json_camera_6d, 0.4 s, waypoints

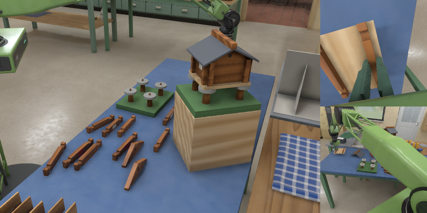R 328 -220 1670, -1 87 49, 21 -48 85, 13. Base. Camera 676, 2 -87 -49
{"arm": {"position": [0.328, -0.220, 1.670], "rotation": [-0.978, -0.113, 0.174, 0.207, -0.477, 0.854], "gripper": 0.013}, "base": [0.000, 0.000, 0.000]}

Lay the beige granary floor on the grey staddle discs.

{"arm": {"position": [0.198, -0.214, 1.604], "rotation": [-0.988, 0.058, -0.145, -0.155, -0.490, 0.858], "gripper": 0.000}, "base": [0.000, 0.000, 0.000]}
